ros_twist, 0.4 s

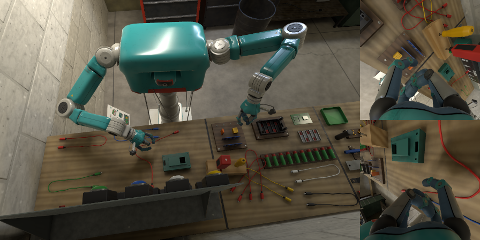R 425 -95 939, 19 62 -76, -60 -53 -59, 0, tips 0 22 80, 15 0 123, 0 -8 98, -15 0 123. L 384 361 1064, 44 -9 -89, 89 16 42, 0, tips 0 -22 80, 15 0 123, 0 8 98, -15 0 123. Base. Camera 715 26 1860, -42 4 -91, 7 100 1

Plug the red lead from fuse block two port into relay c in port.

right_twist: {linear: {x: -0.089, y: 0.041, z: -0.001}, angular: {x: -0.08, y: -0.17, z: 0.67}}
right_gripper: {position: 0.000}
right_thumb: {thumb_x: 0.000, thumb_y: 0.000, thumb_z: 0.000}
right_index: {index_x: 0.000, index_y: 0.000, index_z: 0.000}
right_middle: {middle_x: 0.000, middle_y: 0.000, middle_z: 0.000}
right_ring: {ring_x: 0.000, ring_y: 0.000, ring_z: 0.000}
left_twist: {linear: {x: 0.000, y: 0.000, z: 0.000}, angular: {x: 0.00, y: 0.00, z: 0.00}}
left_gripper: {position: 0.000}
left_thumb: {thumb_x: 0.000, thumb_y: 0.000, thumb_z: 0.000}
left_index: {index_x: 0.000, index_y: 0.000, index_z: 0.000}
left_middle: {middle_x: 0.000, middle_y: 0.000, middle_z: 0.000}
left_ring: {ring_x: 0.000, ring_y: 0.000, ring_z: 0.000}
cmd_vel: {linear: {x: 0.000, y: 0.000}, angular: {z: 0.000}}
